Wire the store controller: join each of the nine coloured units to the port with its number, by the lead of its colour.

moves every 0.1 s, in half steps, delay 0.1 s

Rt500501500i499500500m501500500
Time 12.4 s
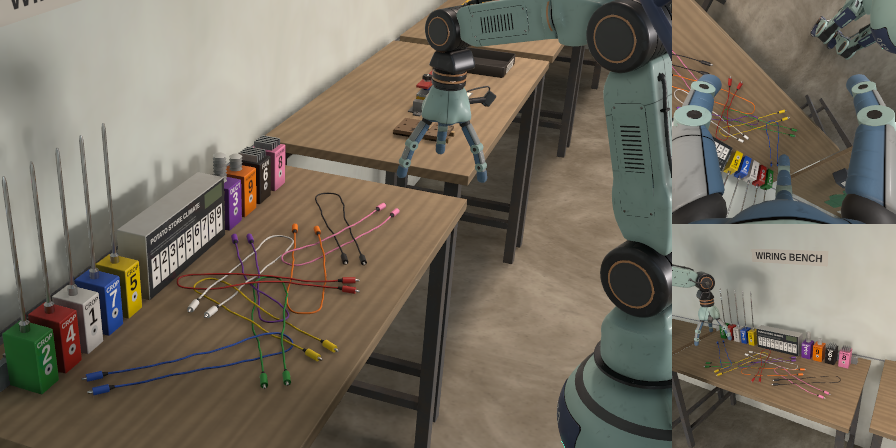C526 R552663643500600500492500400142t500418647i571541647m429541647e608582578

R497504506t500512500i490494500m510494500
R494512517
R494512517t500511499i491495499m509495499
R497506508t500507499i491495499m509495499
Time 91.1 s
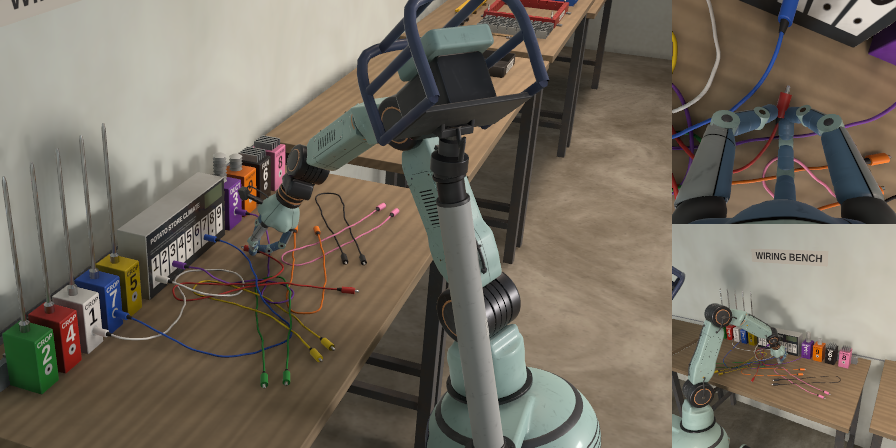C526 R463744711456589515553512584004t500484645i507505645m498505641e539641646

R467454451508494501500
R451466433506492497500
R440484426504490496500
R434502428503488494500
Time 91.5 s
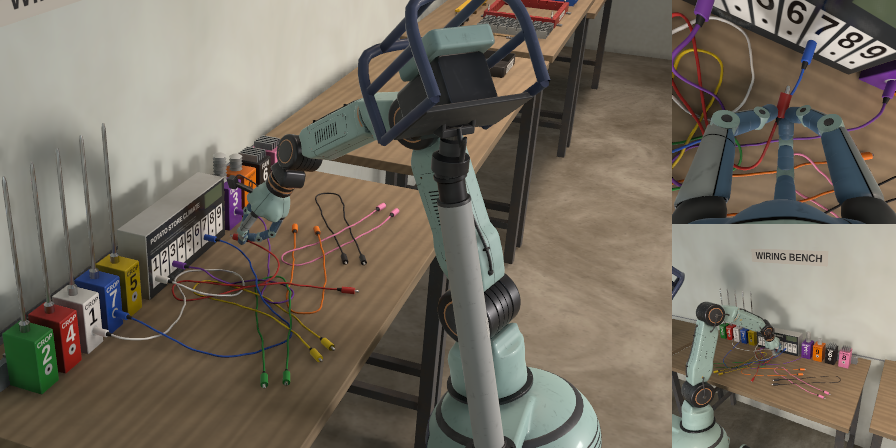C526 R456733701455587518549508587005t500483645i508505646m497504641e543638639

R430518443503490494500
R434528461504494496500
R450530481502496498500
R470522497500498498500
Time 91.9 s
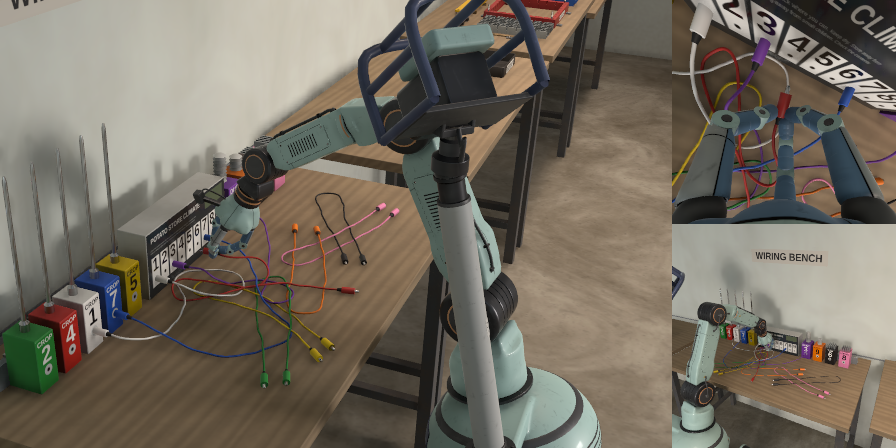C526 R441736688458589517543503590005t500483645i508505646m498505641e536641640

R488510501
R498502500
hold
hold
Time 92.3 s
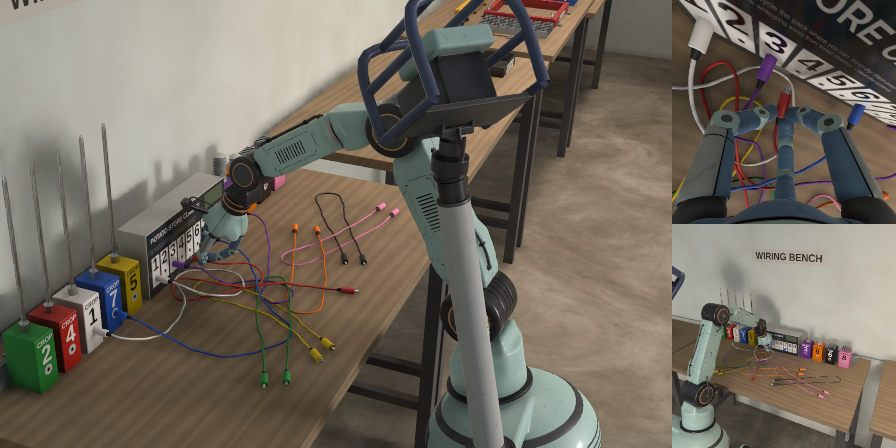C526 R437739687459589517542502591005t500483645i508505646m498505641e532643641

R494502503496508498500
R488504503490516497500
R486504503487520495500
R486502503489518495500
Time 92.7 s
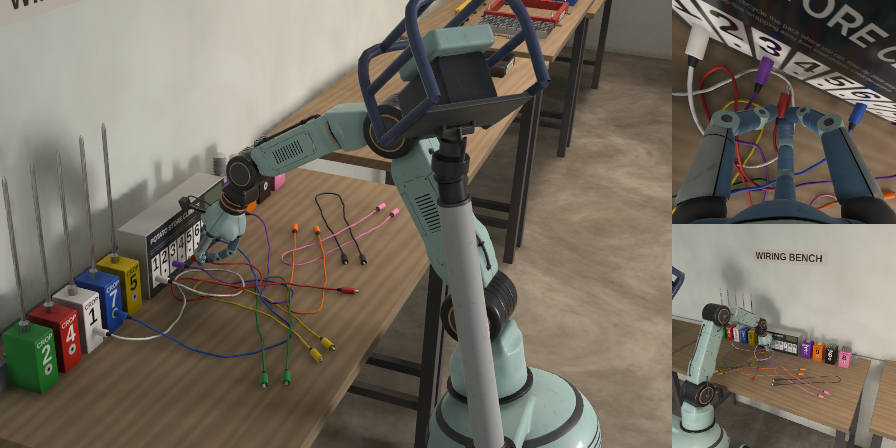C526 R436740688461591516549506587005t500483645i508505646m498505641e529644643

R488502503494512499500
R488502505498504500500
R488500505
R488500505
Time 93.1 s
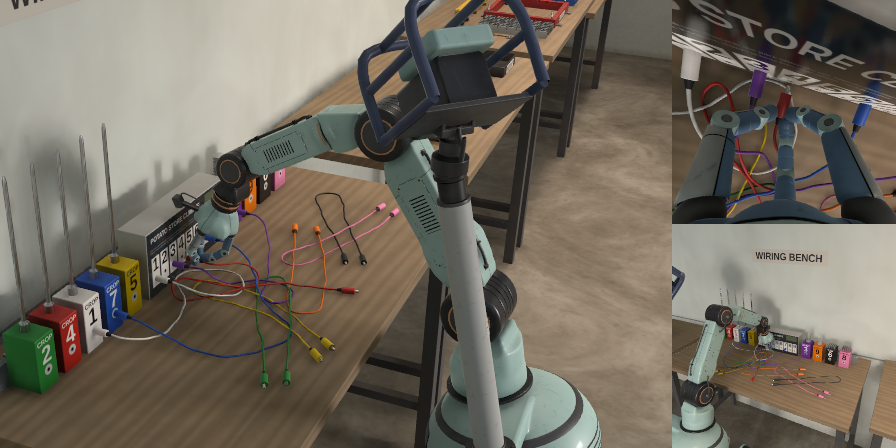C526 R433740689464592515555509583005t500483645i508505646m498505641e527646644

R488500505
R486500505
R484500506t500524486i471483474m520486482
R483500508t500527483i469481470m523484478
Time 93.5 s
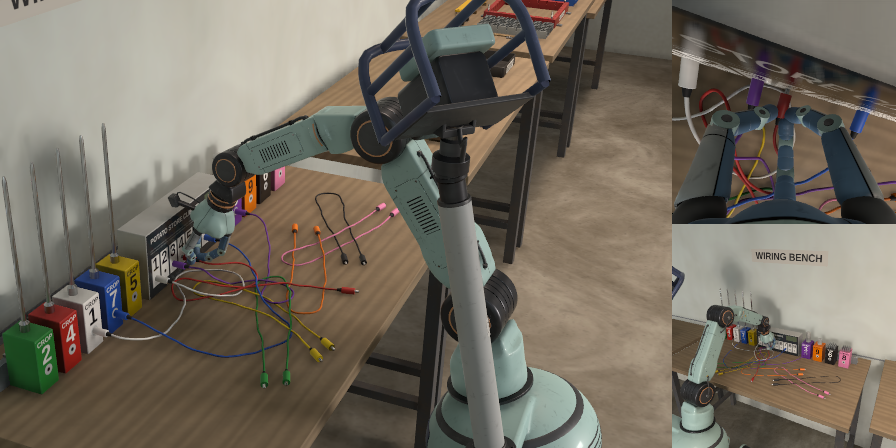C526 R431740689464592514555508583005t500484645i507505645m497505641e525647645

R481500508t500529481i467479466m526482474
R479500510
hold
hold
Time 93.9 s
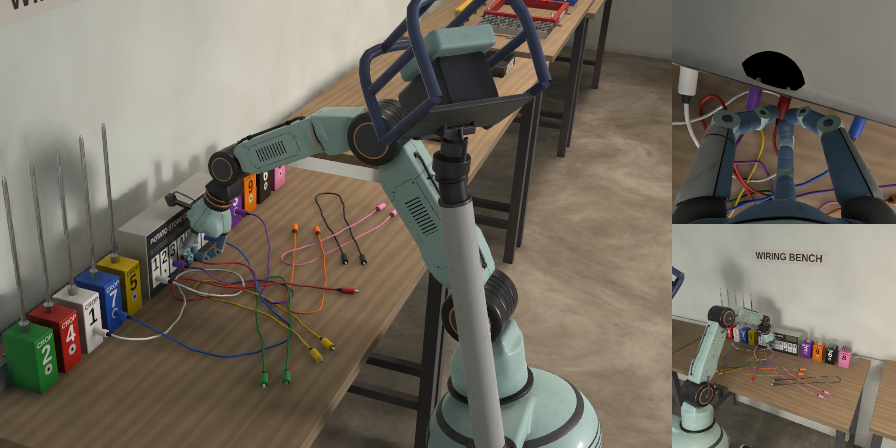C526 R430740690465593514555508583004t500484645i506505645m496505641e524649645

hold
hold
R492502503t500515492i481488486m515490489
R500502500t500499500i499500500m501500500
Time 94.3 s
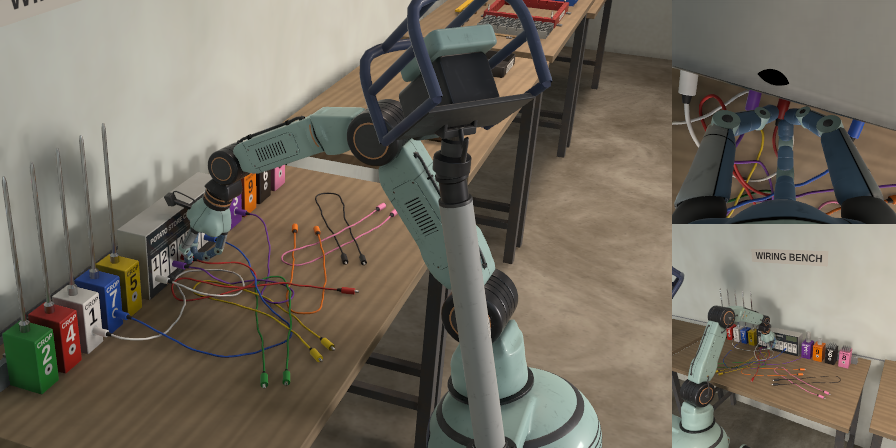C526 R430740690465593514555508583004t500484645i506505645m496505641e523649645

R504500500t500498500i501501500m498501500
R506498499t500499500i500500499m499500500
R510486495t500499499i501500498m497501500
R517470492502496498500t500501500i499500499m499500501
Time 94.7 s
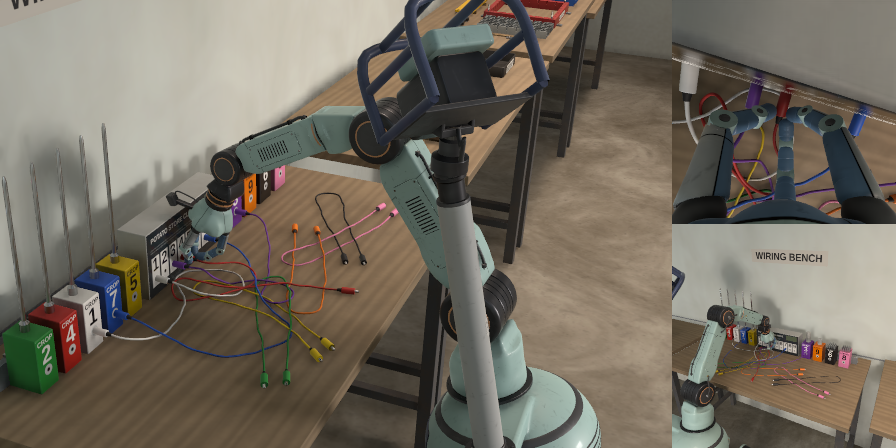C526 R431739690464592515555509583009t500482645i508507646m495506641e525647645

R539462488509478493500t500496500i509505500m492504502
R562464482516454484500t500497501i510505501m490504503
R576470480524428475500t500496501i510504501m489504503
R580480480527410469500t500498501m492503503
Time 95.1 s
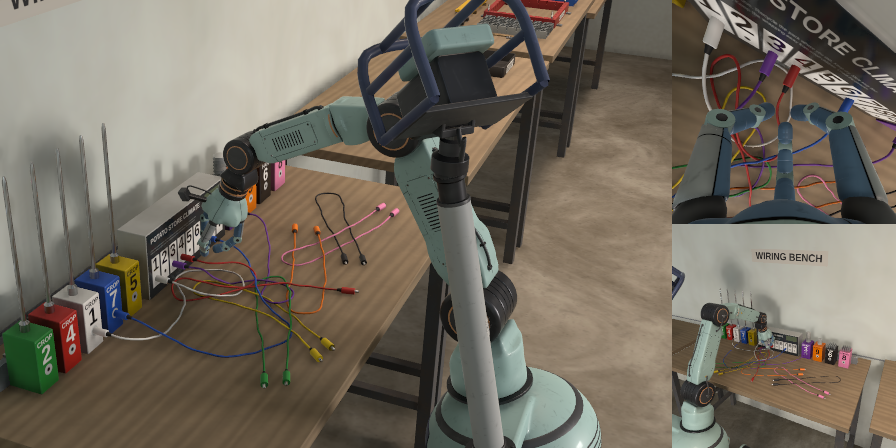C526 R443731686469594515525493597023t500479646i517511646m486509644e536641640

R579488482525400465500m495502502
R577492482522396464500
R573496484518396464500m498501501
R571498485514398462500
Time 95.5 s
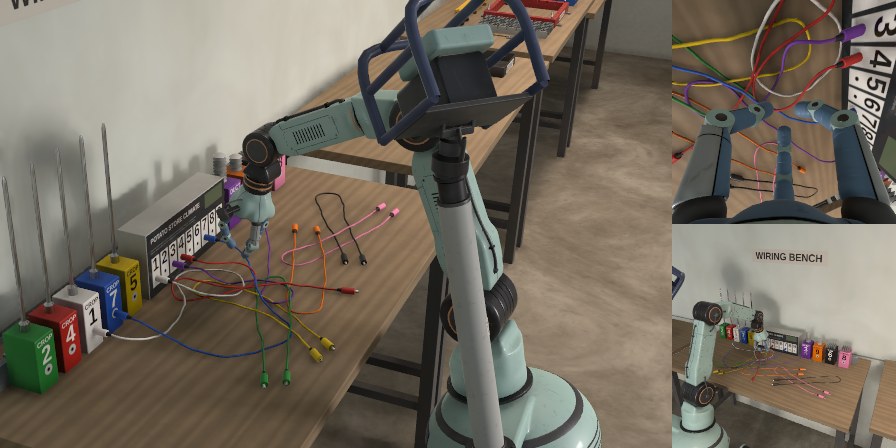C526 R459729683481597513457480588029t500477646i519511646m481511646e542638636

R571498485510396463500
R569500485506394463500
R569504485500394464500
R569506485496394462500
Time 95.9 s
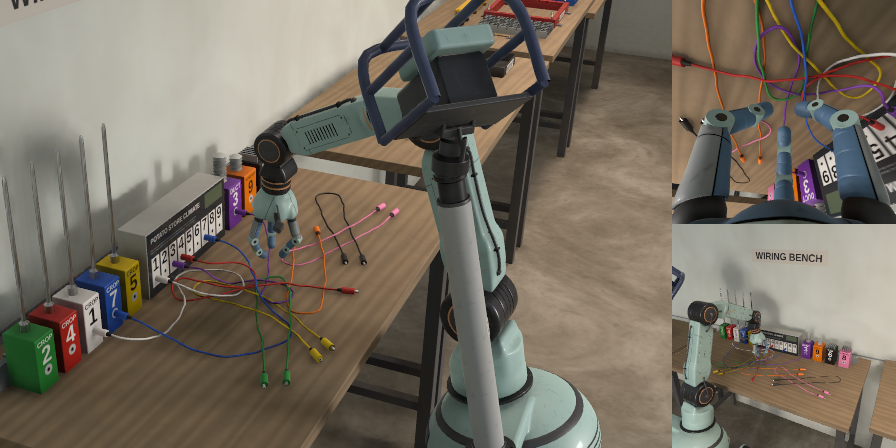C526 R477729679500599511402498518029t500477646i519511646m480512647e548635633

R571508487490396463500
R571508487484398461500
R573512486478400462500
R573516484474400460500
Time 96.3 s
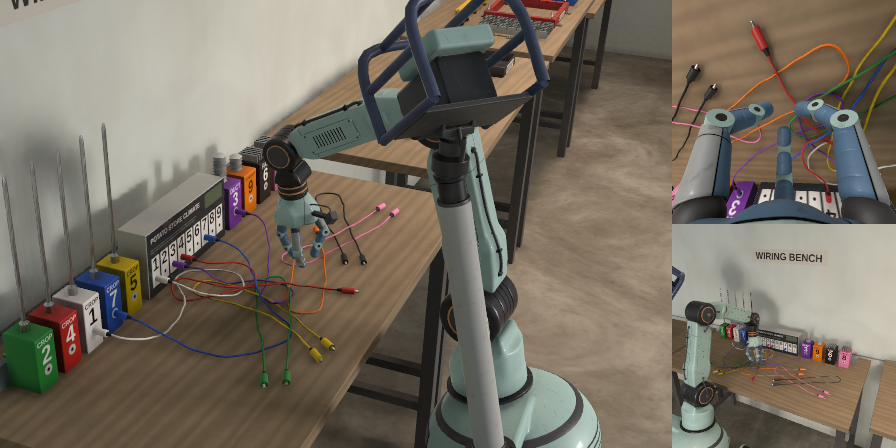C526 R491731676517598509415519451029t500477646i519511646m480512647e550635632

R575522484466404459500
R569528487462416462500
R549532491469444469500
R530532495482472478500
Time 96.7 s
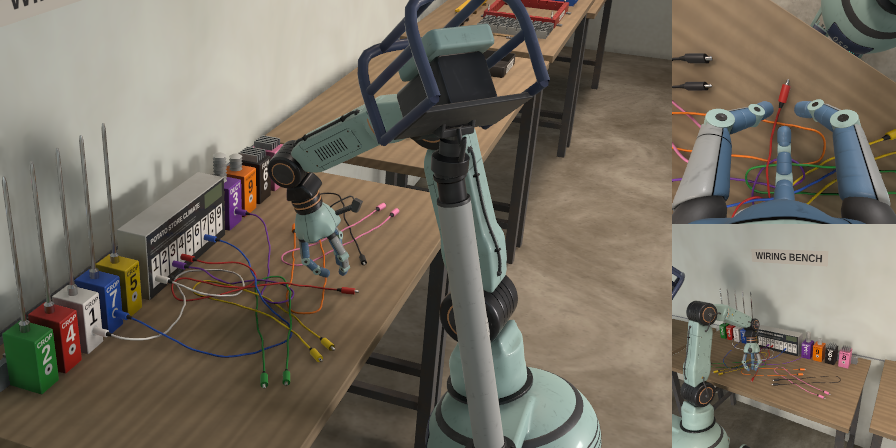C526 R507736673540592503470516406029t500477646i519511646m480512647e549635633

R512520499491488489500
hold
hold
R502512498500496500500
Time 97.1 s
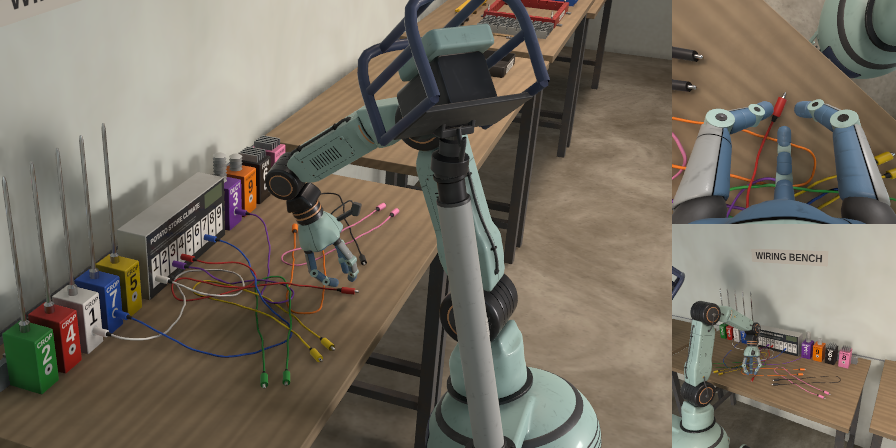C526 R510739673546589501480512403029t500477646i519511646m480512647e545637635

R504524498500490500500
R504528498
R500526500
R500520500
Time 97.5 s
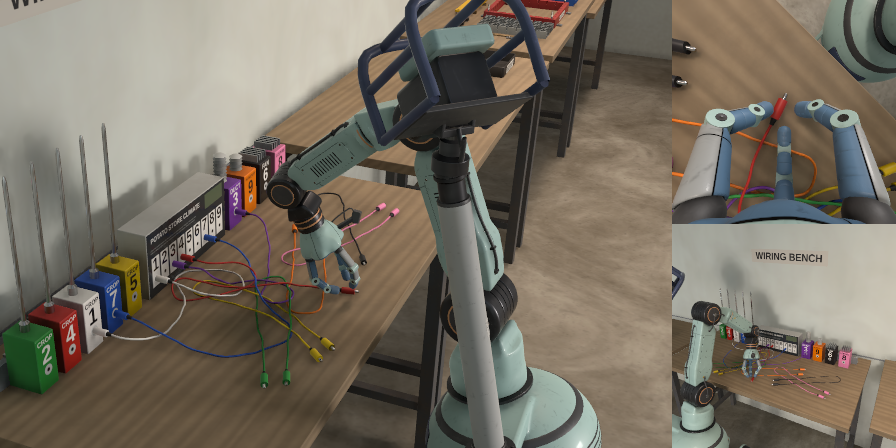C526 R510745672547588503484512402029t500477646i519511646m480512647e543637636

R500516500t500504500i496498500m504497500
R500514500
R500516500t500504500i496498500m502498501
R502514502t500504500i496497500m501499501
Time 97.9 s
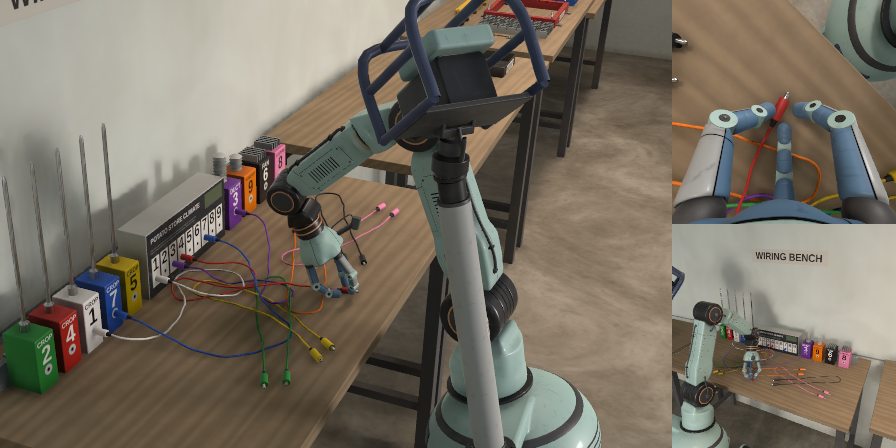C526 R510747672546589503484512402020t500481646i517510646m488508645e542638637

R502514502t500499500i496497500m499499502
R502516500t500499500i496497500m498500503
R502516500i496498500m493502504
R504516500i496498500
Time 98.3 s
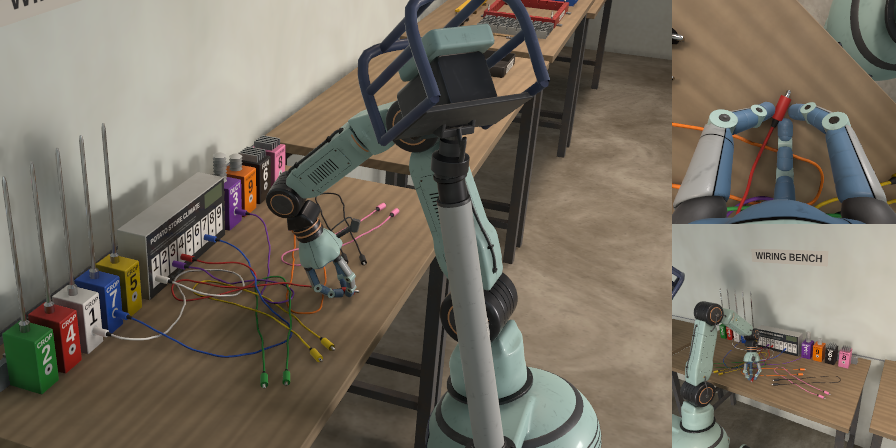C526 R510748672546589504484512402012t500479646i512507647m494505642e541638637

R504518500i496498500
Rt500500501i495497500
Ri495497500
Ri497498500
R504520502t500503499i495497497m496501503
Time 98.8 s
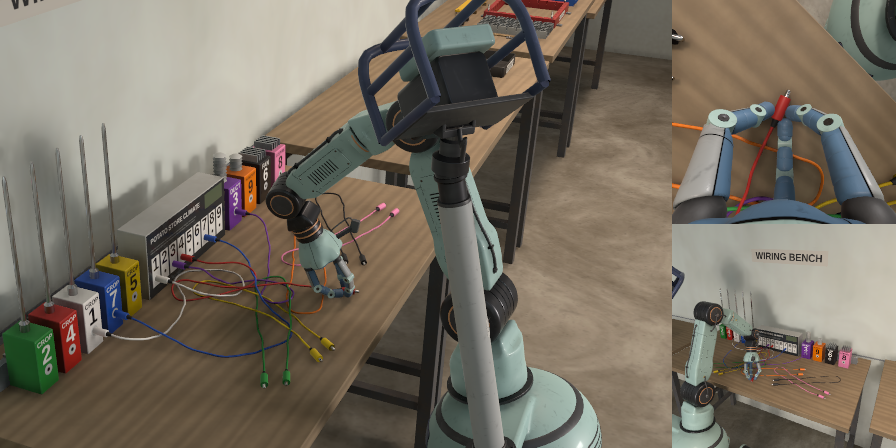C526 R510748672546589504484513402010t500479647i509505647m494505642e541638637

R504520502t500507497i491495494m500499501
Rt500512495i485492490m506496497
Rt500521489i474485479m516489488
Rt500531481i465480465m526483475
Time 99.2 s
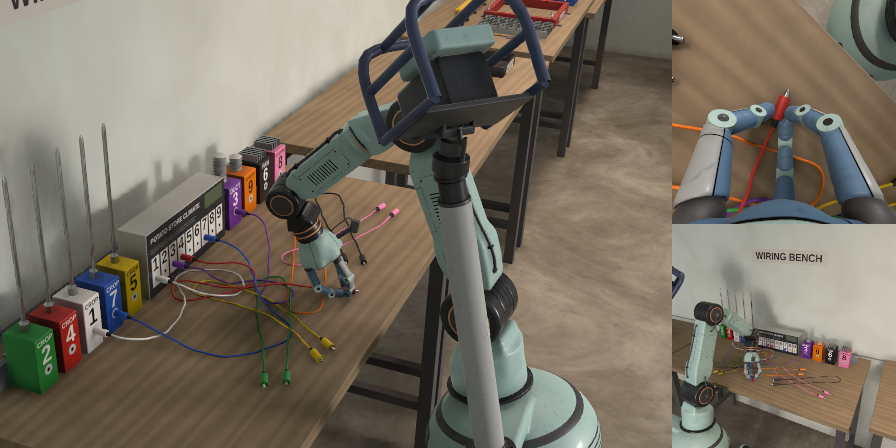C526 R510749672547588504484513402008t500480646i508504646m496504642e540638637

R502510500t500531481i465480465m526483475
R502500498
R502478498
R498454496500500502500
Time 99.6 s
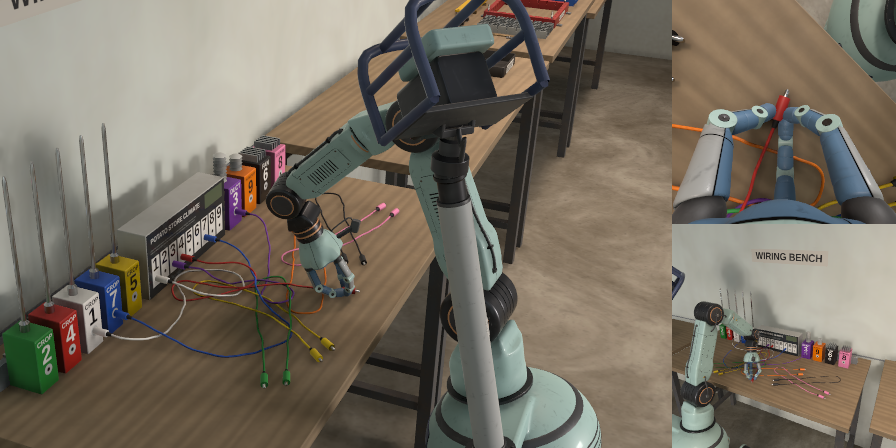C526 R510748672547588504484512402005t500481645i506503645m497504641e541638637

R478446480507500511500t500525486i470483473m520485482
R456450460516504520500t500521489i474485478m516488486
R432462443527524527500
R412472431534546533500t500523488i472484476m518487484
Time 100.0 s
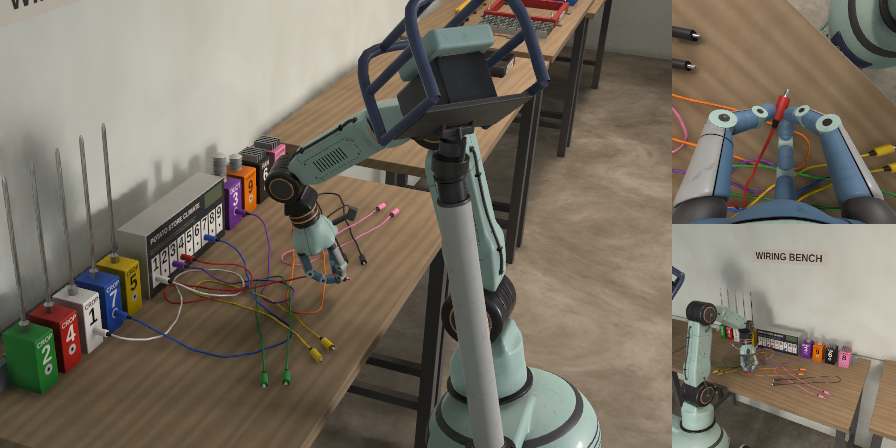C526 R503737666537592511479520404005t500481645i506503645m497504641e549635633

R406480427532562537500t500526485i469482472m522485480
R408486427528570541500t500529482i467481467m524483476
R410492431522576542500t500530481i466480464m526483474
R413494433516580543500i466480465
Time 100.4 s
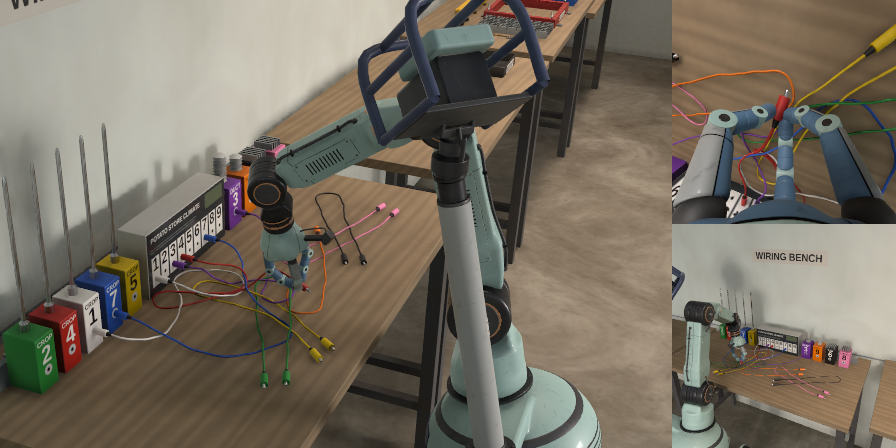C526 R480733649515596522426526438005t500481645i506503645m497505641e549635631

R415494436512582543500
R415496438508584543500
R415500438502588542500
R417500438496590543500
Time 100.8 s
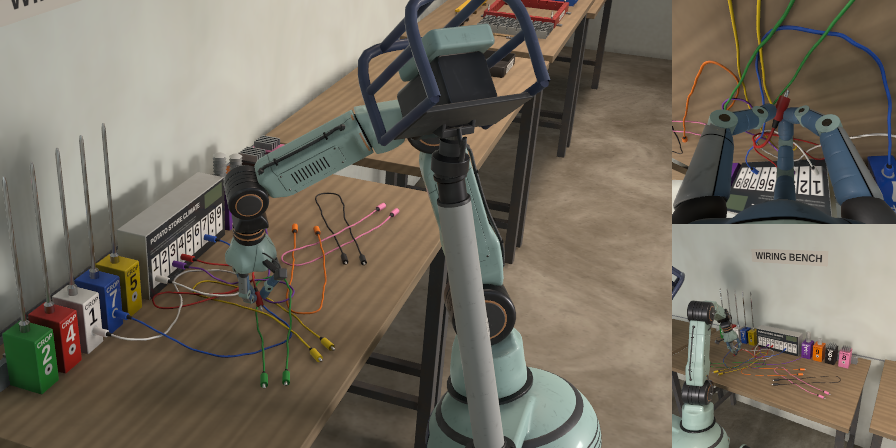C526 R464732636501597524401504488005t500482645i506504645m497505641e544636630

R415502440492590543500
R415502440488590543500
R413504441484592544500
R413506441480594542500
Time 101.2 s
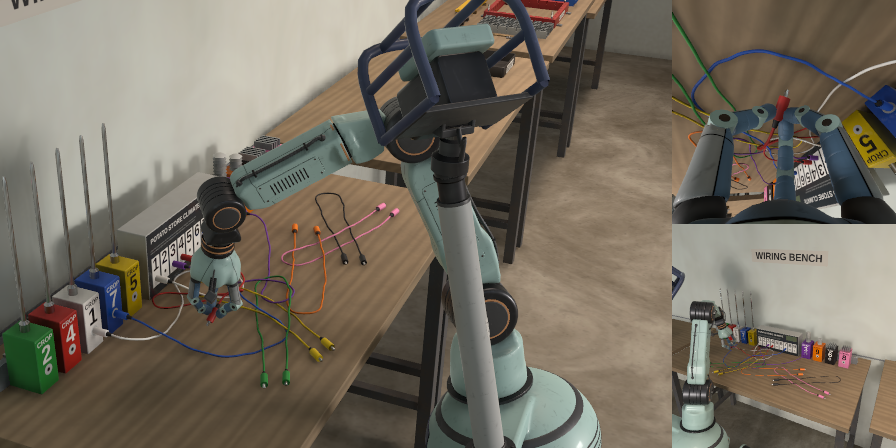C526 R445732623486596522419476554005t500482645i506504645m497505641e535640627

R409508439476594541500
R407508439472592541500
R403512440468592541500
R401514440466590540500
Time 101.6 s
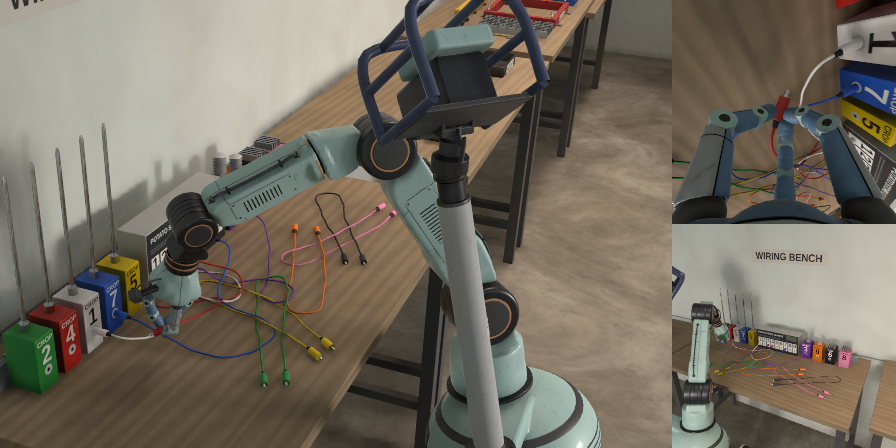C526 R425733609472594519483475595005t500482645i506504645m497505641e523646622

R400520448465582536500
R409524457469568531500
R431524475480542520500
R457520490493516509500
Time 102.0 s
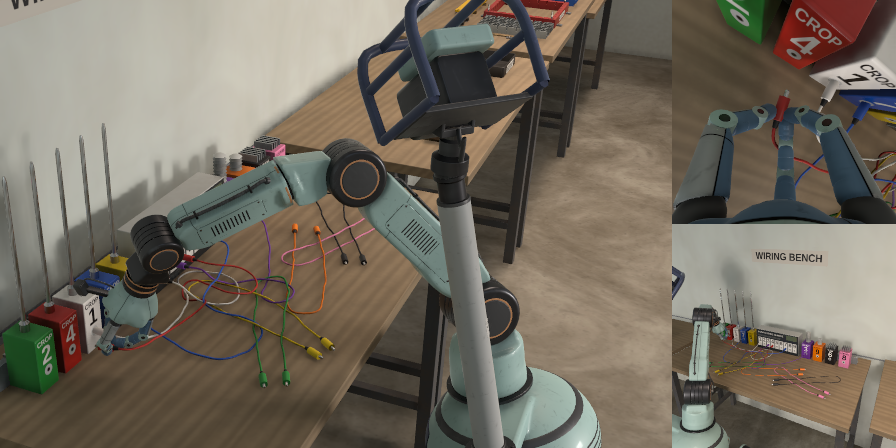C526 R404737598460590517541501591005t500482645i506504645m497505641e510656615

R480512500498504504500t500527484i467481468m523483477
Rt500521489i473484476m518486485
R498500502500500502500t500520490i474484478m517487486
hold
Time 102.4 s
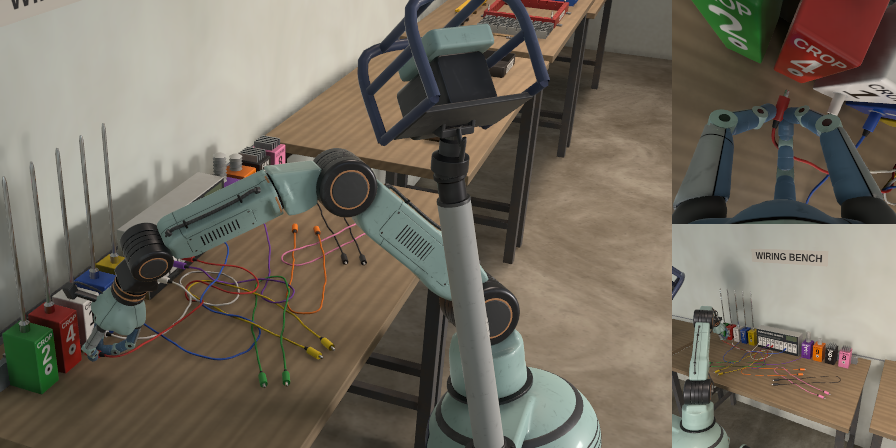C526 R401739598459590517544504590005t500481645i506504645m497505641e506660613

Rt500521489
R498502502500502502500
R486506505499506506500
R479510508497508506500
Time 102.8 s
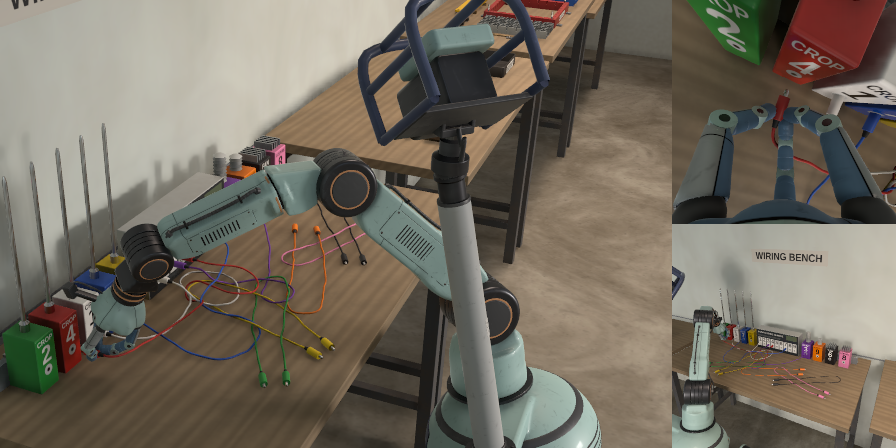C526 R400739598458589517545504589005t500481645i506503645m497505641e506660613

R481508506498506504500
R486502503
R488500503
R488500505
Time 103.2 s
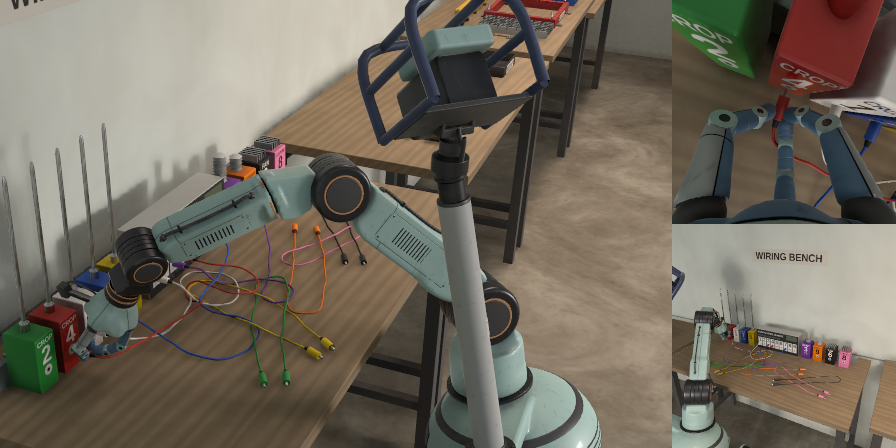C526 R396741599456588518548506587005t500481645i506503645m497505641e504662613

R487500507
R487502507t500523487i471483474m520486482
R485502510t500526484i469482469m523484478
R483502510t500529482i466480465m526482474
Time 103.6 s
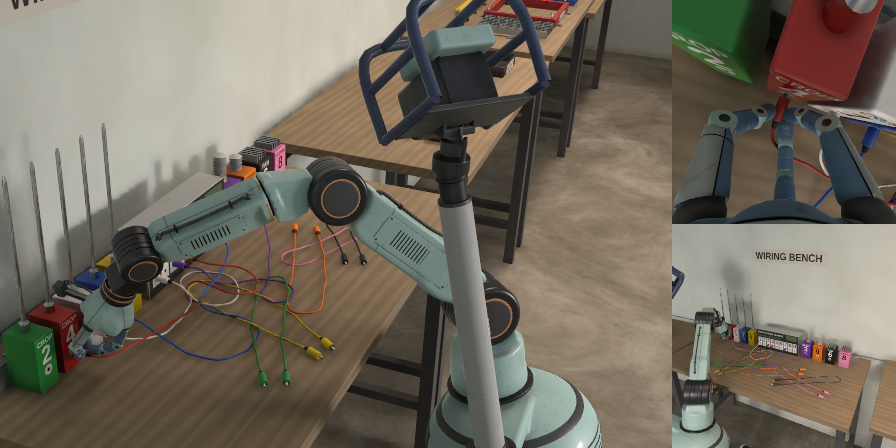C526 R394741600456588518548506588005t500481645i506503645m496505641e503664613

R481502512
R483504512
R483504512t500529482m526482475
hold
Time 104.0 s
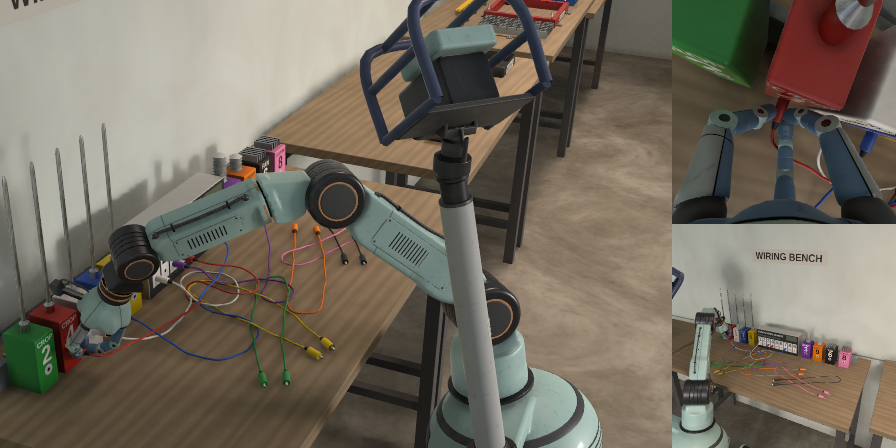C526 R393740601456588517547506588005t500482645i505503645m496505641e501665613

hold
R494502505t500520489i476486480m518488485
R502502500t500505498i494496496m505497497
R502502500t500499500i501501500m499501500
R504498500m499500500
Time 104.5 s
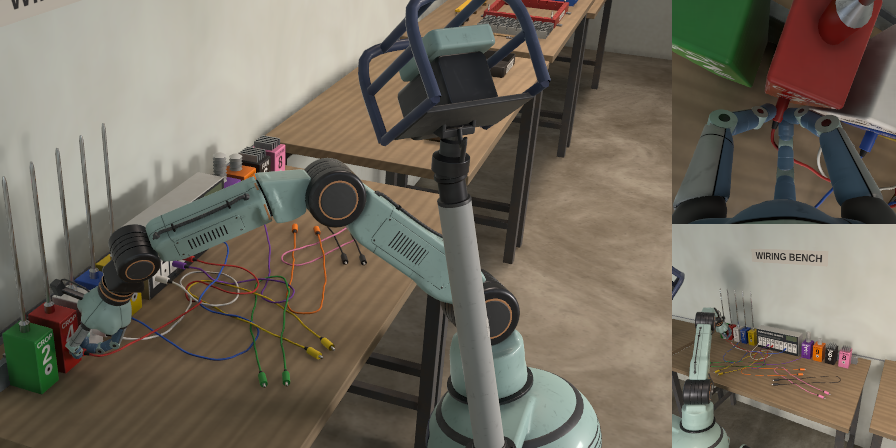C526 R393740601456588518548506588007t500481645i507504646m496505641e502664613

R508484497t500498499i501501499m498501500
R518470496500498498500t500501499i499500499m499500500
R545462491503484492500t500497500i505503499m494503501
R573462488507464485500t500498501i510506500m490504503
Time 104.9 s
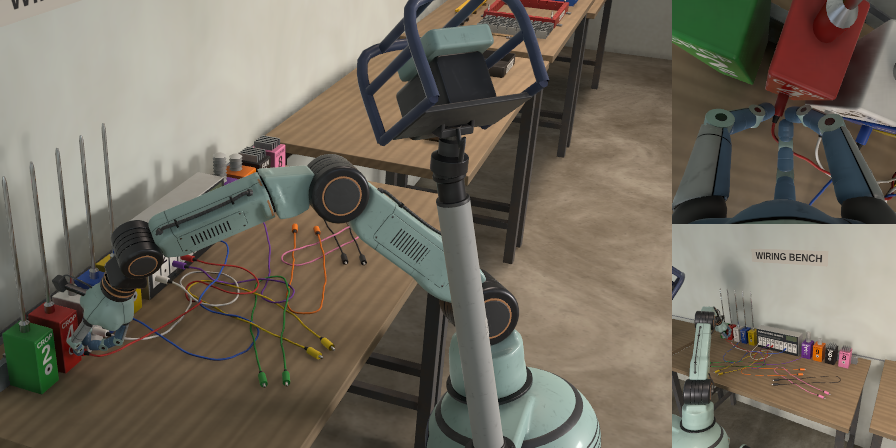C526 R395737600456588518547506588010t500479645i508505645m494506642e504662614

R599468490507440475500t500499501i511506501m489504504
R612478495509422469500t500500501m491503503
R614486496507412469500t500500501m494502502
R610492497503408472500
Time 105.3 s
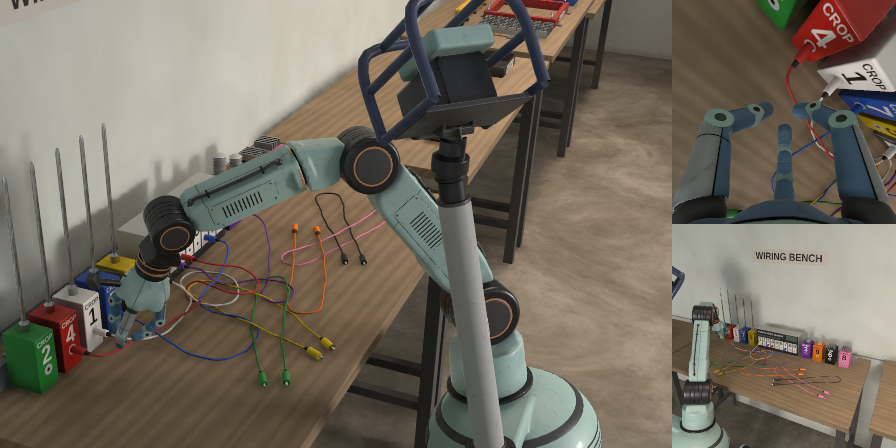C526 R415730598466594507507496600026t500478646i518511646m484510645e518649619

R606496499498408478500m498501501
R605500501492410483500
R605504501489412487500
R605508501485412491500
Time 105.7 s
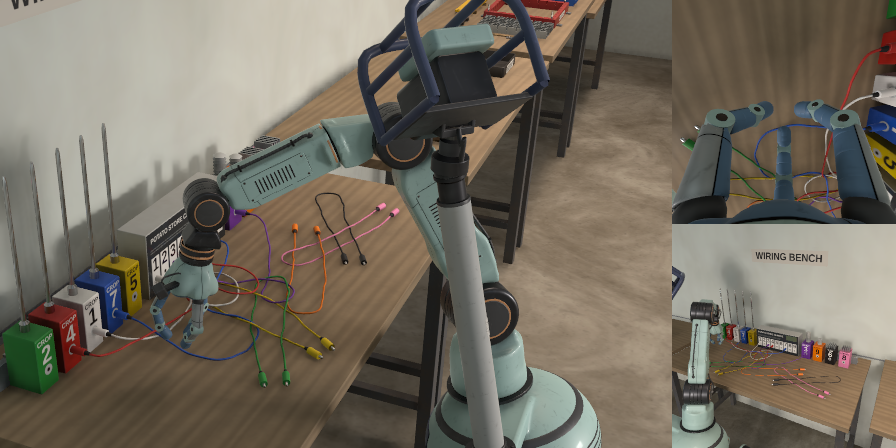C526 R440729597482598488442499581029t500477647i519511646m481511646e531641625

R609510501479414496500
R611514501476418498500
R611524503472426501500
R605532503472436501500
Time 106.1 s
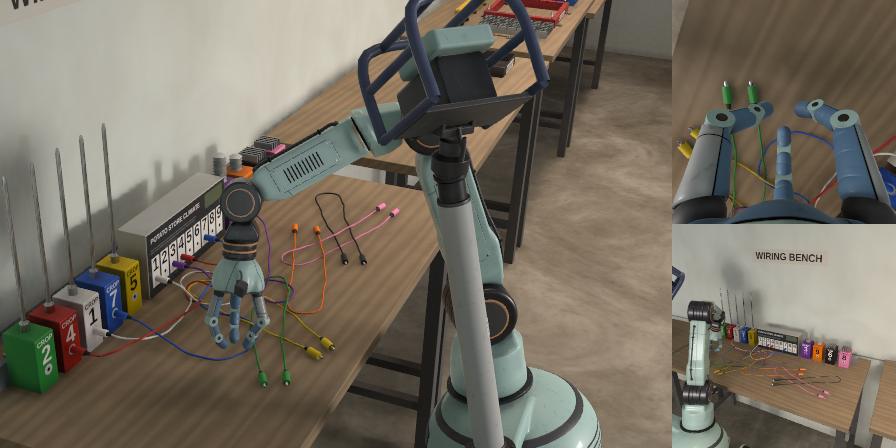C526 R464731597499595469405508529029t500477647i519511646m480511646e544636629

R575534502480458498500
R542532500489480493500
R518522500
hold
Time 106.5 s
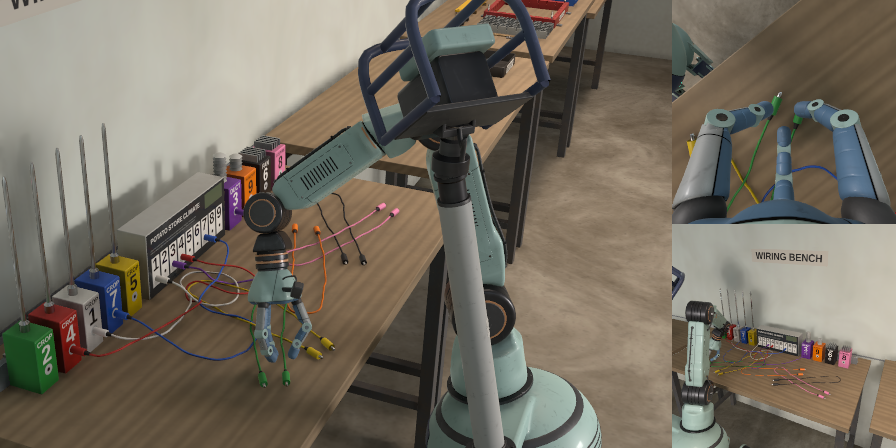C526 R481738597512589456401511495029t500477647i519511646m480511646e547635630

hold
hold
R498514498498496500500
R498526498498492500500
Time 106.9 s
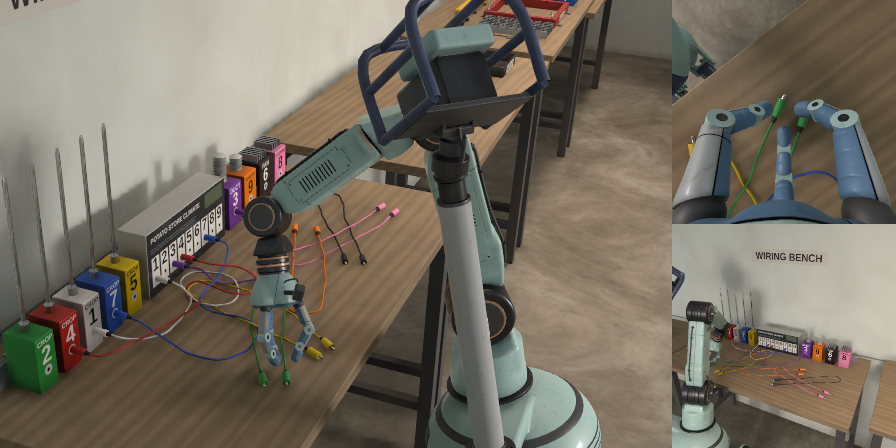C526 R482739597513589456401512495029t500477647i519511646m480511646e547635630

R498528500500494500500
R500524500
R502520500
R500516500t500505500i497498500m504498500
